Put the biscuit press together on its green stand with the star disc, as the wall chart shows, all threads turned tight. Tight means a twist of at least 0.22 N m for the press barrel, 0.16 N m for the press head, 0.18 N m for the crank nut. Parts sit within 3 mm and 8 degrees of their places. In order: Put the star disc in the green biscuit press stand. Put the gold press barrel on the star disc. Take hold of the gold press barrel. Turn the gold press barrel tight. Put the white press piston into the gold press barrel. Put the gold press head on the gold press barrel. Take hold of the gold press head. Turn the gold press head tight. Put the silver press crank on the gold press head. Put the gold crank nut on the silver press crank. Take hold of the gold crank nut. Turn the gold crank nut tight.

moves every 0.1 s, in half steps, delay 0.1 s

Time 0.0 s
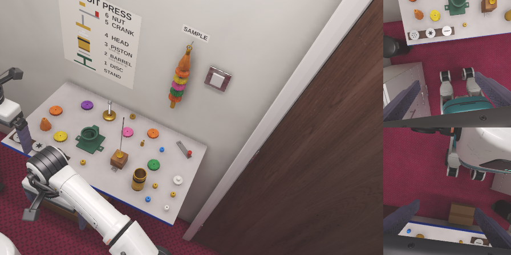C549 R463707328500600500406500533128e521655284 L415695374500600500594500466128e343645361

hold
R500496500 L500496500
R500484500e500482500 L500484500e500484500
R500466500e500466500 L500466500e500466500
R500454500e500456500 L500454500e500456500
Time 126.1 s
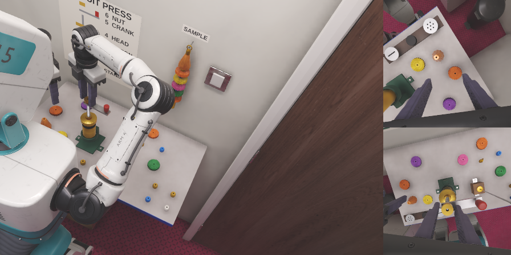C549 R459703430499600500581500441036e511627376 L416736458500600500431500572072e343676443

R500500500500396500500
R500502500500396500500
R500502500500396500500
R500500500500396500500e511524514
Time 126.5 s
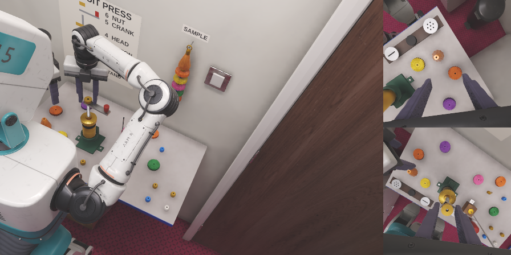C549 R459703430500600500599500516036e515633380 L416736458500600500431500572072e343676443

R500500500500398500500
R500500500500398500500
R500500500500396500500
R500500500500396500500
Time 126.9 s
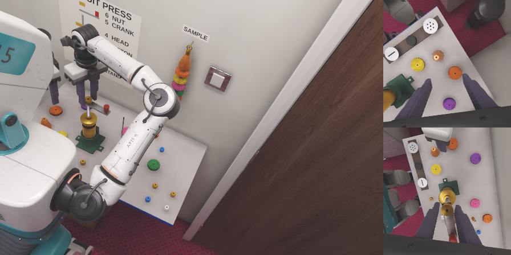C549 R459703430500600500559500581036e518639384 L416736458500600500431500572072e343676443

R500500500500396500500e507520512
R500502500500396500500
R500502500500396500500
R500500500500396500500
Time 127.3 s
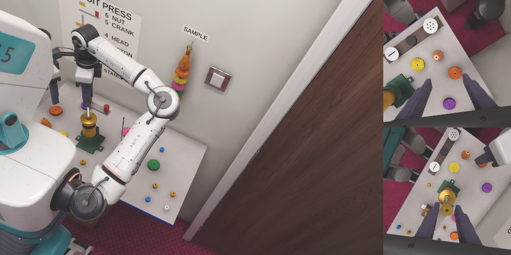C549 R459703430500600500484500599036e520644387 L416736458500600500431500572072e343676443

R500500500500398500500
R499500498500404500481e501516509
R500500500502438499500
hold
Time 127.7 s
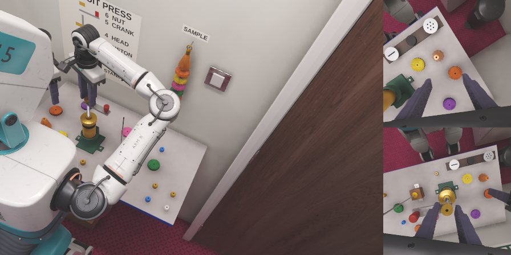C549 R459703430500600500423500564036e521649389 L416736458500600500431500572072e343676443

hold
R500500500500500500500
hold
hold
R500500500500500500490
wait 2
R500500500500544500500
R500500500500590500500
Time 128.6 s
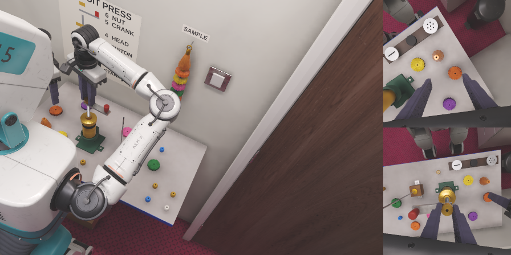C549 R459703430500600501423500564025e521649389 L416736458500600500431500572072e343676443

R500500500498606501500
R500500500498606501500e493474488
R500500500500606500500
R500500500500606500500
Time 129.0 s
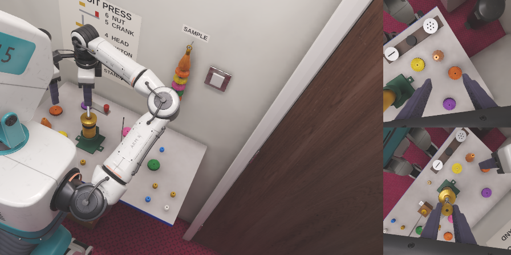C549 R459703430500600500491500600025e520645387 L416736458500600500431500572072e343676443

R500500500500606500500
R500500500500606500500e490470483
R500500500500606500500
R500500500500606500500
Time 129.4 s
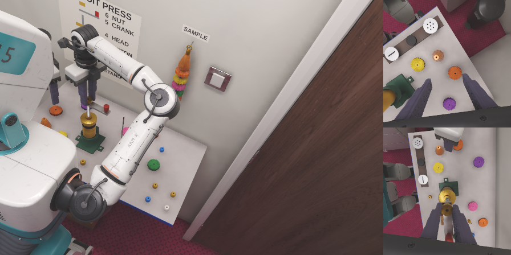C549 R459703430500600500565500576025e518639384 L416736458500600500431500572072e343676443

R500500500500606500500
R500500500500606500500e486470480
R500500500501606502500
R500500500500606500500
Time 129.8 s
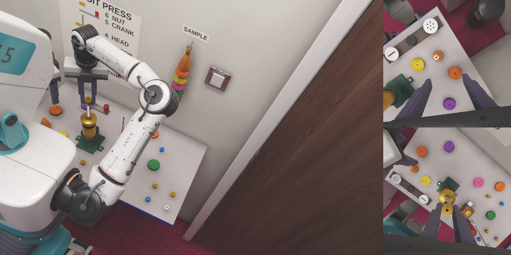C549 R459703430500600499600500506025e515633381 L416736458500600500431500572072e343676443

R500500500500604500500
R500500500501598502500e479470480
R500500500500570500500
R500500500500538500500
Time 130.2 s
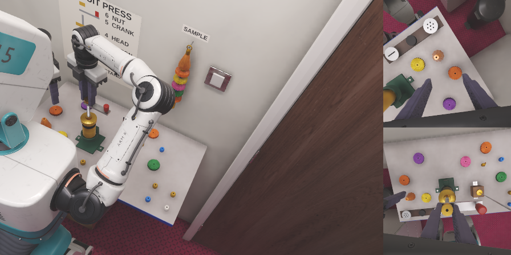C549 R459703430500600499578500437025e511627377 L416736458500600500431500572072e343676443

R500500500500522500500
R500500500500520500500
R500500500500520500500
R500500500500520500500
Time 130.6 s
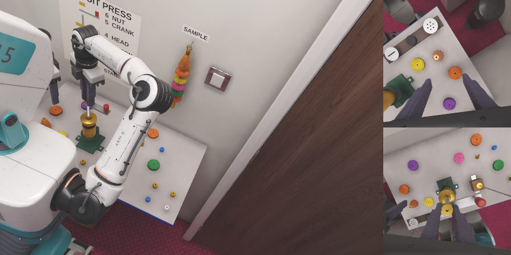C549 R459703430500600500566500425025e510625376 L416736458500600500431500572072e343676443

R500500500500516500500
R500500500500510500500
R500500500500508500500
R500500500500510500500
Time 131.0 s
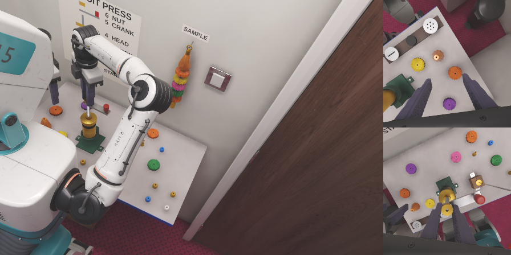C549 R459703430500600500560500420025e509625375 L416736458500600500431500572072e343676443

R500500500500510500500
R500500500500510500500
R500500500500498500500
R500500500500496500500
